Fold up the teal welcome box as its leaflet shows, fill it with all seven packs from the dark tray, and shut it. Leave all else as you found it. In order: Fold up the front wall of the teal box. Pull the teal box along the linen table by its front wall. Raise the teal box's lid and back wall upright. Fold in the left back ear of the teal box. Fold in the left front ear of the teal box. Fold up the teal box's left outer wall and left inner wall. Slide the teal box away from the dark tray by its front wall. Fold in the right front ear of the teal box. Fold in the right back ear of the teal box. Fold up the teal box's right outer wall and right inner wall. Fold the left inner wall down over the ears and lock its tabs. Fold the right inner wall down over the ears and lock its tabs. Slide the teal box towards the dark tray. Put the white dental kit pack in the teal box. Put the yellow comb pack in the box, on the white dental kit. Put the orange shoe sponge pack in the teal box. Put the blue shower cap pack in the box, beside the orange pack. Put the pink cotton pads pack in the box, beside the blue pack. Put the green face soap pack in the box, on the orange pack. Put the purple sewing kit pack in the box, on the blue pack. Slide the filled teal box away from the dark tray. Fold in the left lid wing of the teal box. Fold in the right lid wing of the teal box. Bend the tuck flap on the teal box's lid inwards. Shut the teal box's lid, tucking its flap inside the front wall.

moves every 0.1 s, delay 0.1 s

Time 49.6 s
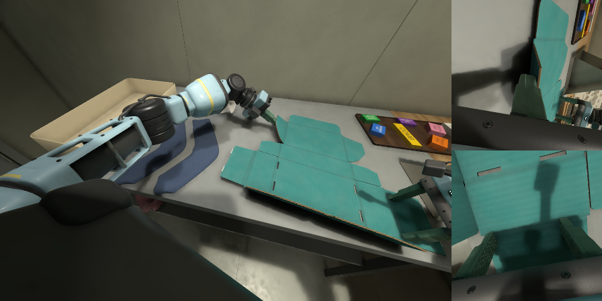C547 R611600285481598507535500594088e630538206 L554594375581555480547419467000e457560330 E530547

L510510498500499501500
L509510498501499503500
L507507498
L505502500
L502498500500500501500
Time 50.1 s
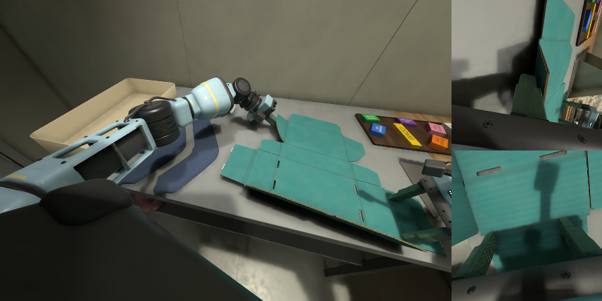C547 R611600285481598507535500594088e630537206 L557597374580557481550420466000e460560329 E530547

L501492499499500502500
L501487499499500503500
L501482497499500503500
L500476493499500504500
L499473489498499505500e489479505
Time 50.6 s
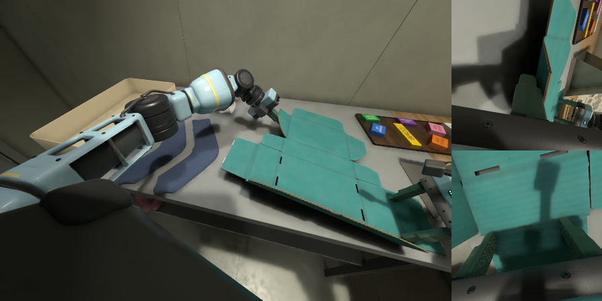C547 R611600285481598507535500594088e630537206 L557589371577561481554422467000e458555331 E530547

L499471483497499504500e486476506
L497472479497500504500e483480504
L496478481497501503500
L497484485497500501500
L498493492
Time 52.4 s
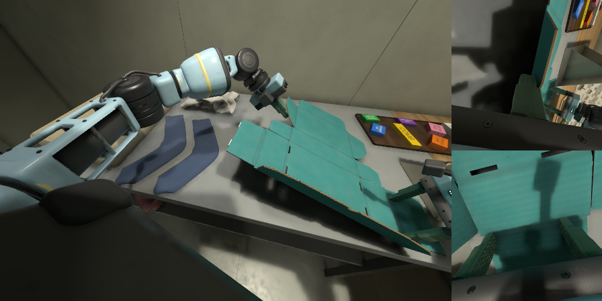C547 R611600285481598507536500593088e630537206 L556579365574563479557423470000e455550332 E530547

L506536521503500495500
R499515499 L504534515502500495500
R499506499 L503528509502500496500
R497496500 L503521506501500497500
R485488504501498502500 L502511503
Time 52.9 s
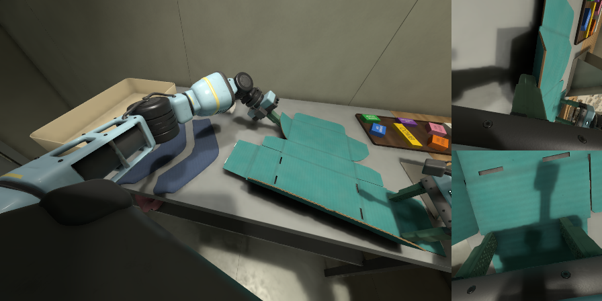C547 R610600285481598507536500593087e630537205 L557596373579558481551421466000e460560329 E530547

R471481510502499505500
R460484514503499506500e496494514 L499500500
R456491517503499506482e494495518 Le498497500
R454497518502500507500e493498522
R454502517502500507500
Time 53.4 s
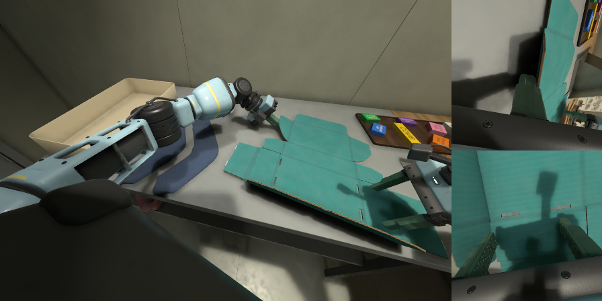C547 R592593292472595511535500594078e628535213 L557597373579558481550420466000e461560329 E530547

R458508514502500505500
R466511512502500504500
R481515507
R494518502 L500500500
R500517500
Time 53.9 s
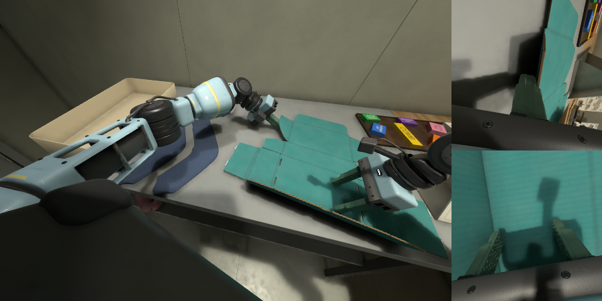C547 R575599298465593513535500594069e625539221 L557597373579558481550420466000e461560329 E530547

R501514499e500502500 L500499500
R501515499e500502500 L500497500
L501493499500500501500
L500487498499500503500
L500481497499500503500
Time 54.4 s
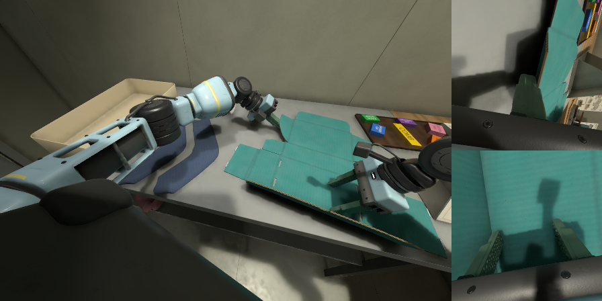C547 R576600298465593514535500594070e625539221 L558595373579559481551421467000e460558330 E530547

L500476494499499504500
L499472489498499505500
L498468482497500504500
L496467476496500503500e480479505
L493469470497500502500e473479505
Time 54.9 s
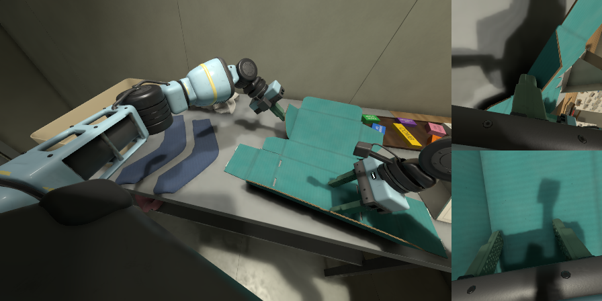C547 R576600298465592514535500594070e625539221 L556581366574564479557424470000e453548332 E530547

L490473467498500501500
L488479464
L488483464
L490490469499501500500
L493495478
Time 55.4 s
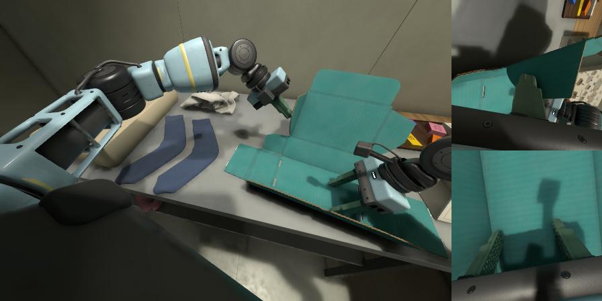C547 R576600298465593514535500594070e625539221 L550568348574564479558424472000e438542333 E530547

L497499489
L500500497
hold
hold
L505501508499503500500
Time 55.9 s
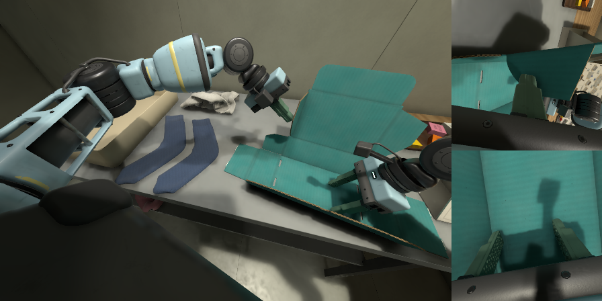C547 R576600298465593514535500594070e625539221 L549567343574564478558424472000e436541333 E530547

L510503517499506500500e522502501
L514507525500507500500
L515511530500505500500
L515517532501502499500
L514523532503501499500
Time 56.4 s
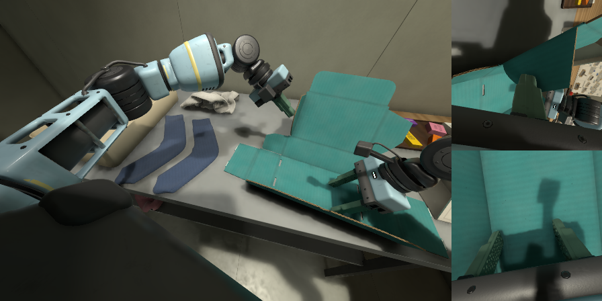C547 R576600298465592514535500594070e625539221 L554570355572564471555423467000e451545333 E530547

L513529529505500498500
L512532526507500497500
L509533521508500497500
R500513499 L506532516507499497500e507513497
R501504499 L504528511505499497500
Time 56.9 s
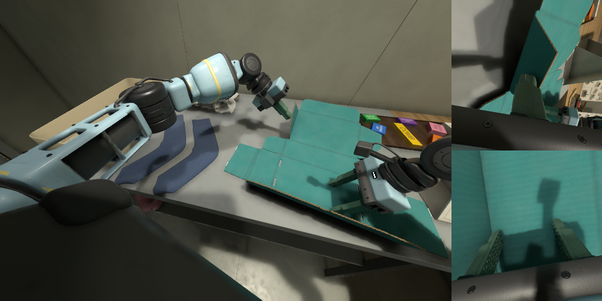C547 R576600298465593514535500594070e625539221 L559584368574563478551425459000e460552330 E530547

R503493498500501500500 L502521507504500498500
R517484491502503504500 L501512503
R532480483504505508500
R542487477504505510500e515505452 L500500499
R545494476505504511481e512507451
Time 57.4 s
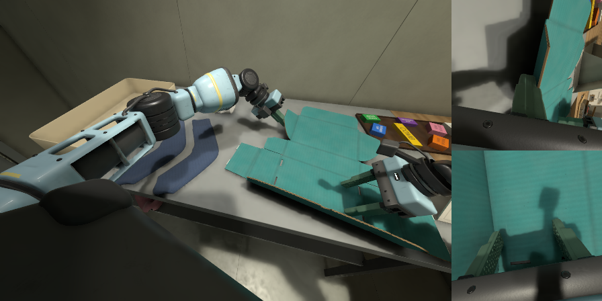C547 R585594293459589519540500592069e630540207 L560591370576562481550425455000e461555330 E530547

R543502478505503511500
R537509480504501510500
R523515488503500506500
R509520496501500502500
R501519500
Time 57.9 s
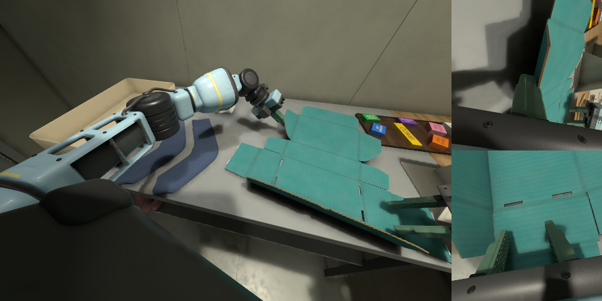C547 R602598283446580526543499590050e632546192 L560591370576562481550426455000e460555330 E530547

R500515500
R500515500
hold
hold
L503507501500501500500
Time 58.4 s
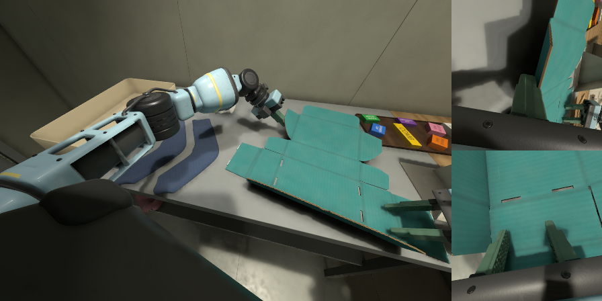C547 R603599284445579527543499590051e633547193 L560591370576562481550426455000e461555330 E530547

L506513501500503500500
L511516498
L515514494
L518509491
L519503490
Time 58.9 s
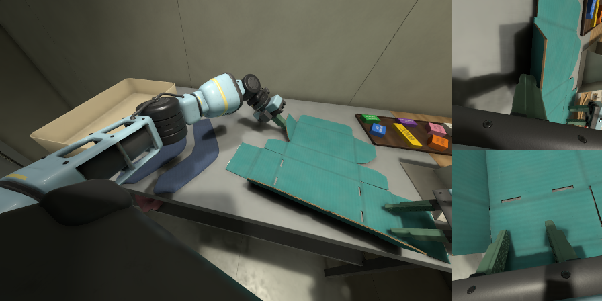C547 R603599283445579527543500590051e633547193 L564597369576562479549426454000e468558327 E530547

L513492494498501501500
L508484495497501502500
L503474494495500503500
L499468490494500503500
L494465484493500504500e484479508
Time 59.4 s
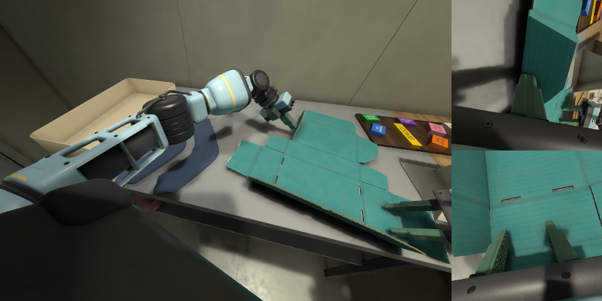C547 R603599284445579527543500590051e633547193 L567590366574563476550425457000e471554327 E530547

L491464479492500504500e478479509
L487466472493501503500e471483510
L485471468496501502500e464487509
L482478465e460489508
L482485462500500501500e462490506
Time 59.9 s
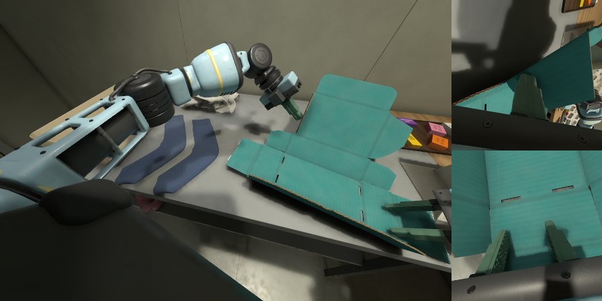C547 R603599284445579527543500590051e633547193 L560571351570564470555424465000e453544332 E530547

L482493463502500505500e470486503
L483501464505500510500
L486510468508499513500
L488518472510498514500
L490523477511498514500
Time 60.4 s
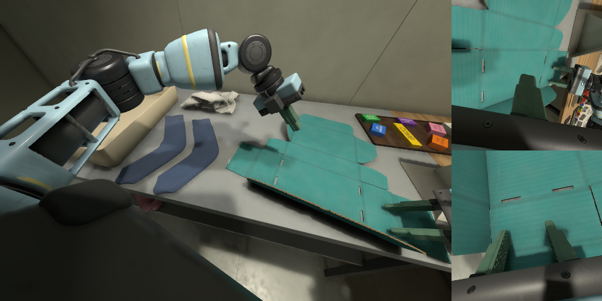C547 R603599284445579527543500590051e633547193 L550571332560577477566436460000e442534333 E530547

L491525480511499513500
L492528482508499511500e507488498
L492529485506499509500e508492498
L494525488
L496519491
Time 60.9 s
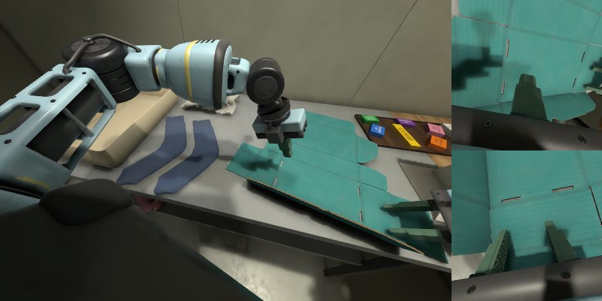C547 R603599284445579527543499590051e633547193 L545585321544590492577458453000e445530332 E530547

L499509496
L500504499
hold
hold
L500496511499500498530
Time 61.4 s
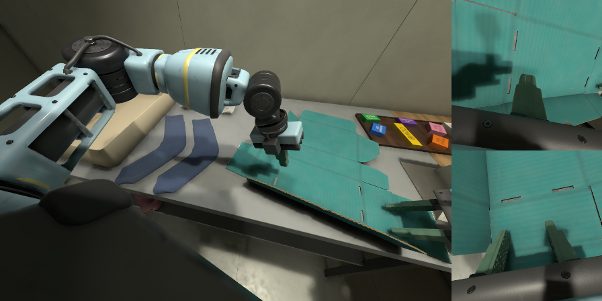C547 R603599284445579527543500590051e633547193 L544588319544589492577458453000e445531332 E530547

L498490523498501495540
L496486535496502491540
L496485543495502488540
L498490550494501485540e478522501
L500496552492501483540e487526501
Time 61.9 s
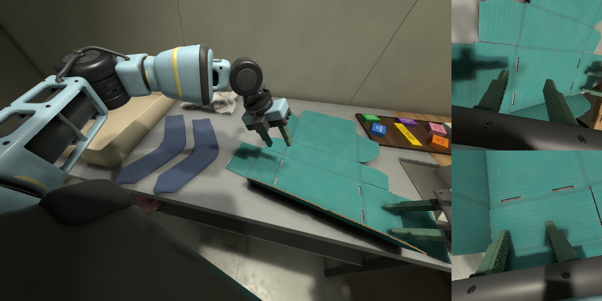C547 R603599284445579527543500590051e633547193 L542581335557581486569444454056e437536333 E530547

L503499552492501483527e494529500
L507501549492500483500e505530500
L517505539492501484500
L524508531492501485500
L529510525492501487500
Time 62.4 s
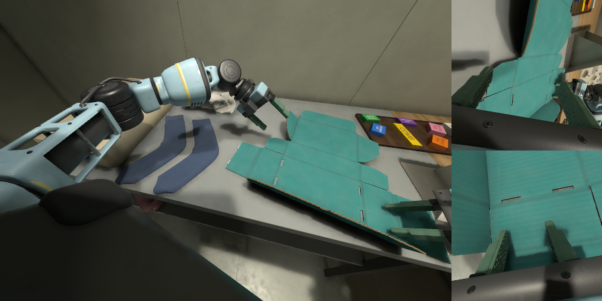C547 R603599284445579527543500590051e633547193 L548582361579555473545418465090e441554333 E530547

L529509522493501488500
L525508516494500491500
L519507512496500493500
L511505507498500496500
hold
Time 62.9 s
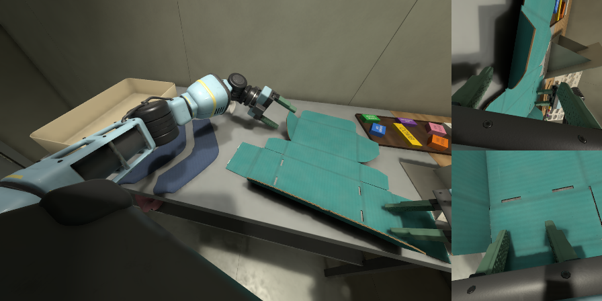C547 R603599284445579527543500590051e632547193 L558585369586539467530409472090e461561329 E530547

L502501502
hold
hold
L508505497
L515508494
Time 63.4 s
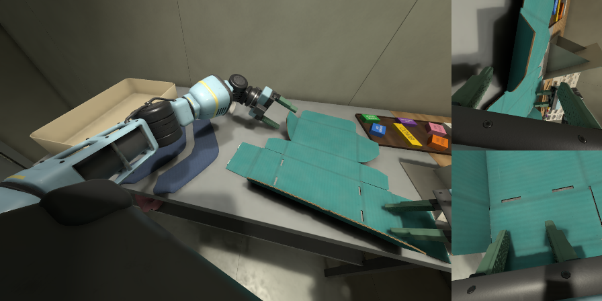C547 R603599284445579527543500590051e633547193 L559585369586539468531409472090e461561329 E530547

L519509492
L519508492
L518507493
L518505493
L518504492
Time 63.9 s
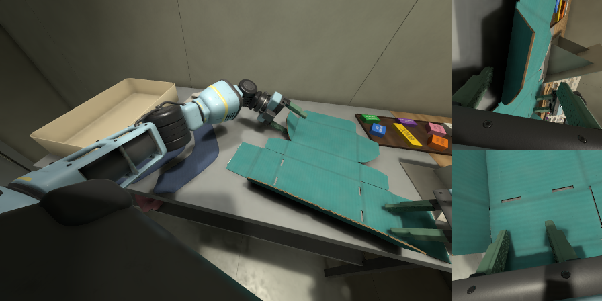C547 R603599284445579527543500590051e633547193 L568588365586539468531409472089e469562326 E530547

L519504491
L518504491
L517504492
L511501495500501498500e507497498
L506496497502502497500
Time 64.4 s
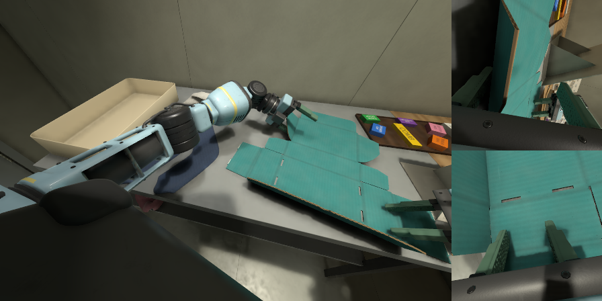C547 R603599284445579527543500590051e633547193 L575588361586539468531409472090e474561325 E530547

L501489498505503494500
L497483499507505491500
L494480497509506489500
L494477494511506488500
L494476492513506489500
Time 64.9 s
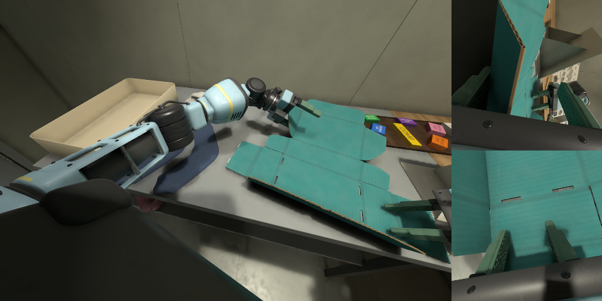C547 R603599284445579527543500590051e632547193 L573580358588532465515410458090e469561326 E530547

L494477491514505491500
L494477488515505493500
L493477485515505494500
L490477480514505494500e474493507
L487478476514505495500
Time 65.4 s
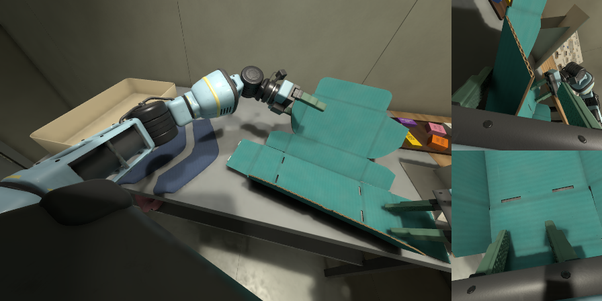C547 R603599284445579527543500590051e632547193 L568566350589528464496426433091e454560331 E530547

L485481473513505496500
L485484472513506496500
L484488470512506496500
L484491470511505496500
L487495475507503497500e478498500
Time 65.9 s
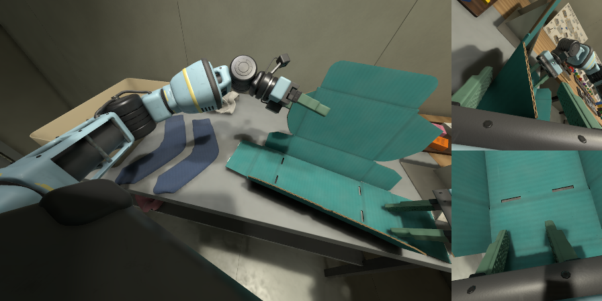C547 R603599283445579527543500590051e633547193 L560558335588530463485443419091e443558332 E530547

L491499482503502499500e485497500
L496500491e493498500
L499502497500501500500e498500500
hold
hold
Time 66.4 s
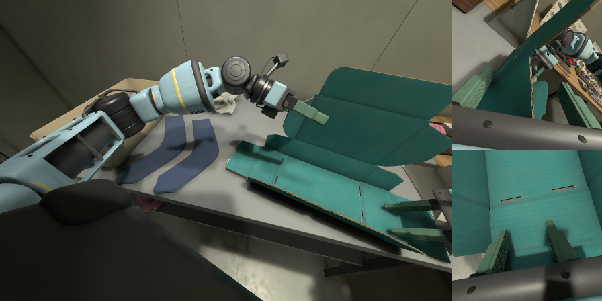C547 R603599284445579527543500590051e633547193 L557557328588530463482448416091e436557332 E530547

L508502509498500501500
L515504518496499502500
L519508527492497503500
L520511533488495504500
L520515535486494505500
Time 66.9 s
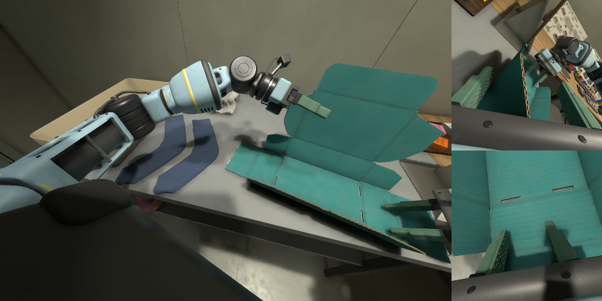C547 R603599284445579527543500590051e633547193 L563560339588529463488439422090e445559332 E530547

L520519533485494505500e529501497
L518524530485494505500
L515525526485494505500
L507524522485495506500
L499521519487495507500
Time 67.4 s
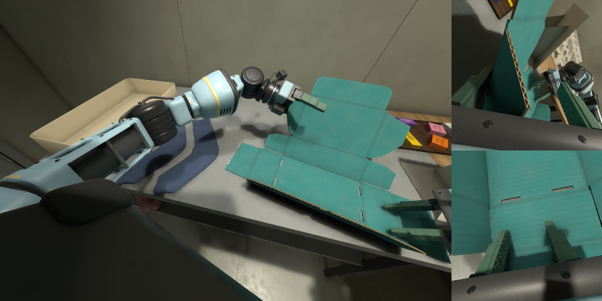C547 R603599284445579527543500590051e632547193 L570571353589528464501419441090e459561329 E530547

L486517519489495507500
L475513519491496506500
L470512521494497506500
L471511521495497506500
L475509519496497506500e485495503
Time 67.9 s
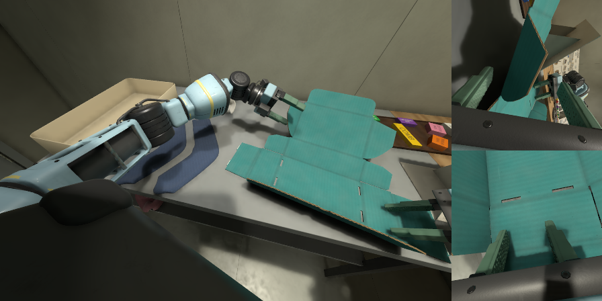C547 R603599284445579527543500590051e633547193 L558578363588532466515412455090e453562330 E530547

L479509517498497505500e489494504
L486513520500498505500
L491519523502498505460
L498519516503499505460
L503516507503499504460
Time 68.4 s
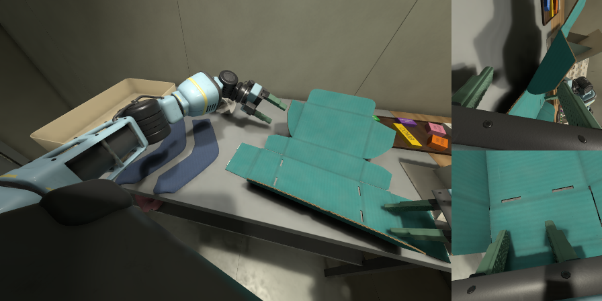C547 R603600284445579527543500590051e633547193 L550585373586540469524414455075e454560330 E530547

L506514502503499503460
L506514501503498502460
L508512500503498502460
L510510499503498503468
L508506499
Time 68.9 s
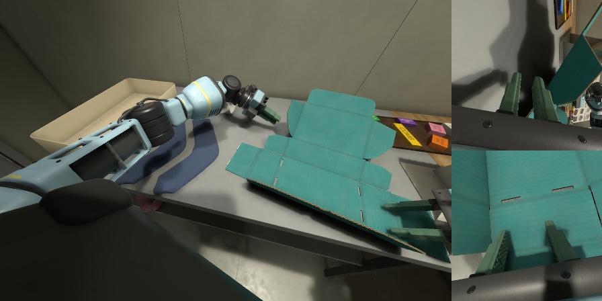C547 R603600284445579527543500590051e633547193 L553591373585546474530418451003e456562330 E530547

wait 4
L501502501
hold
hold
hold
L511500498501501496500
L520498496502502493500
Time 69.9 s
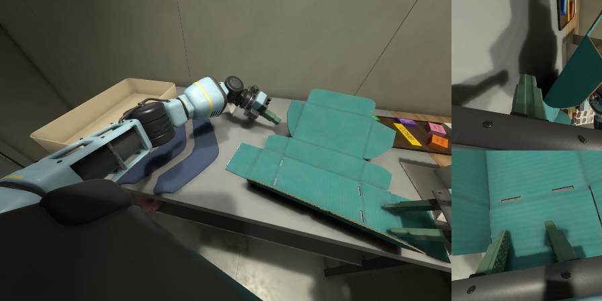C547 R603600284445579527543500590051e633547193 L554591373585546475530418450000e457562330 E530547

L525497494502503492500
L525496493502502493500
L524498492501501496500
L521500492
L519500492
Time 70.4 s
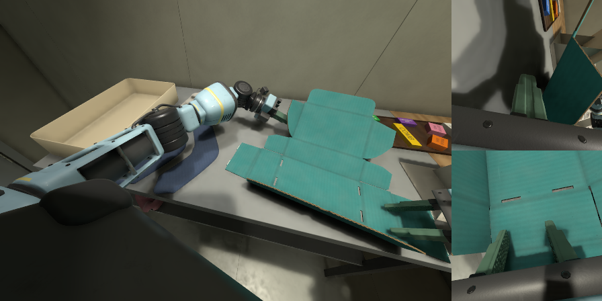C547 R603600284445579527543500590051e633547193 L566589368589537473518417447000e467564326 E530547

L515499493
L508491494e496495503
L501483495501500499500e486492508
L496474493
L494469487500500500500
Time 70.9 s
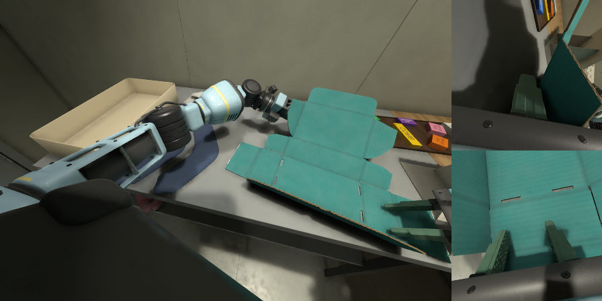C547 R603599284445579527543500590051e633547193 L571585365589537473518418446000e466562327 E530547

L489468479497500503500
L485472472495499506500
L483479469494498510500e467475508
L483485467493497514500e473468506
L483493467493497517500e479469503
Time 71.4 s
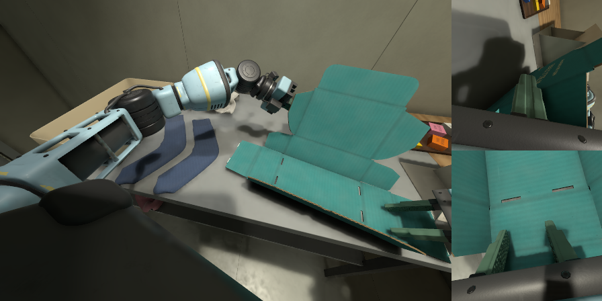C547 R603600284445579527543500590051e633547193 L563569350586544473528416453000e446549333 E530547

L483499466494498518500e485470501
L483506467496498518500
L484512468499498518500
L486517472503498518500
L488520476506498518500
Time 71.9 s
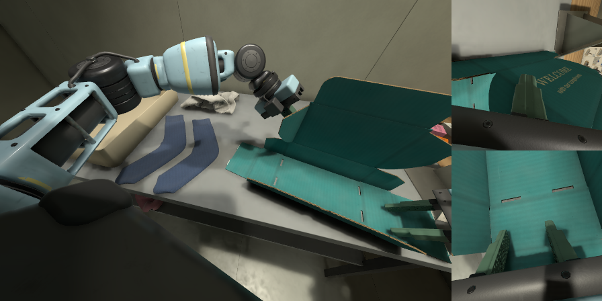C547 R603599284445579527543500590051e633547193 L554569334571565473553425460000e441537333 E530547

L490522481509498516500
L491525484510498515500e510475495
L492526486509498515500e513479495
L493526487508498513500e515487496
L495524489504499508500e510495498
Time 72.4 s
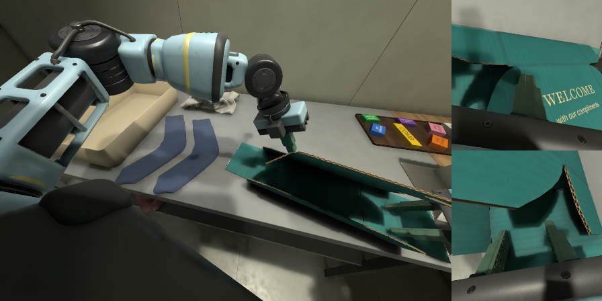C547 R603600284445579527543499590051e633547193 L548580323550586488574451454000e445525331 E530547

L496521491
L497516494
L499511496499500501500
hold
L500506498
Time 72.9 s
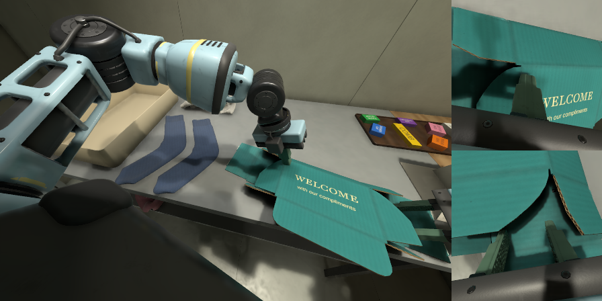C547 R603599284445579526543500591051e633547193 L546587319545589492577457453000e447524330 E530547

hold
hold
hold
hold
L501503500
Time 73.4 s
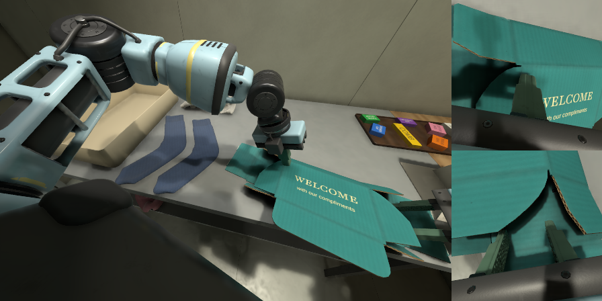C547 R603599284445579526542500591051e633547193 L546587319545589493577458453000e447524330 E530547

L504496504
L507487509498501500500
L509479514496501494500
L511477515492502488500
L511477517490503485500
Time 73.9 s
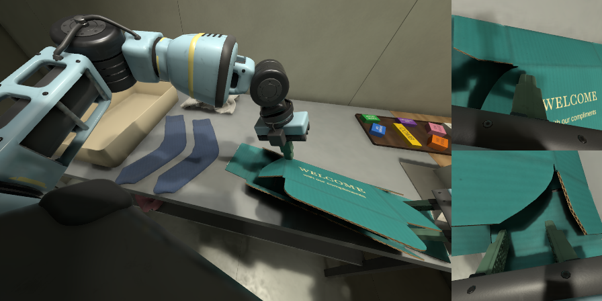C547 R603599284444579526542500591051e632547193 L548581323549587488575452454000e445526331 E530547

L511478518490503484500
L512480521491502484500e489519503
L514482524493502484500
L516486529496502486500
L517492534499501489500
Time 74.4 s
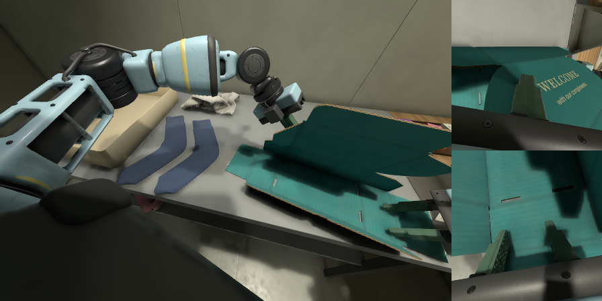C547 R603601284445579526542499591051e633548193 L554571334570567474555427460000e442539333 E530547

L514498539502501492500
R500513499 L508504542504500496500
R500504499 L498508541505499498500
R498493501498501498519 L488508537505499500500e500502501
R488486510497502493500e499489513 L477508533505499501500e490500502
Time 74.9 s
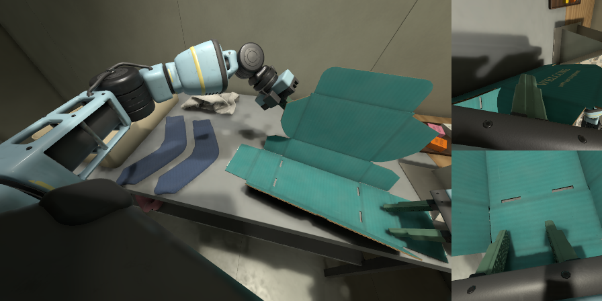C547 R603600283445580526543500590050e632547193 L556571354576561476547424455000e446544333 E530547

R476482521495503489500e497481528 L470506529505499501500e483500501
R466488528494502488500e493480540 L466511525505499501500
R462498530494502489500 L468521519505498502500
R462504528495501490500 L477535505507498501500
R466507525497500492500 L488543491508499500500
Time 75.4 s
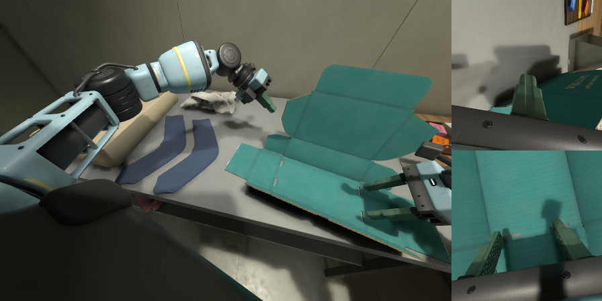C547 R587594296462590520546500589070e628538213 L540577367575565484550430449000e434546333 E530547

R479513515498500496500 L503541482507499500500
R492519506e496504511 L516532479504499500500e503508500
R500519501 L520520481e510502501
R500515500 L516512487
R500514499 L508505494
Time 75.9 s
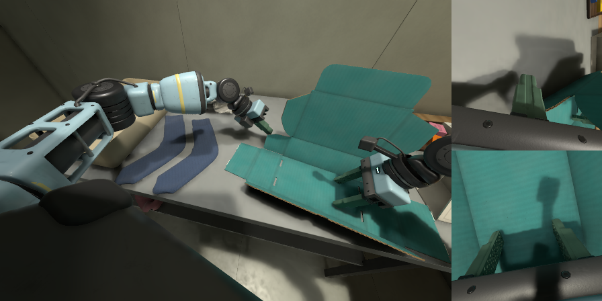C547 R580600302467593518546500589069e625539221 L545594358575565491550434444000e434551333 E530547

L503503499500500500500
hold
hold
L492497506
L484491510500500501540
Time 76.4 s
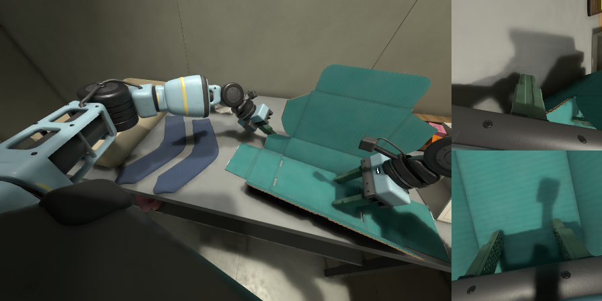C547 R580600302466592518546500589069e625539221 L545594358575565491550434444000e434551333 E530547

L478484510502503503540
L477479507504506504540
L481478502507509506534
L488480496508512509500
L494479493509512510500
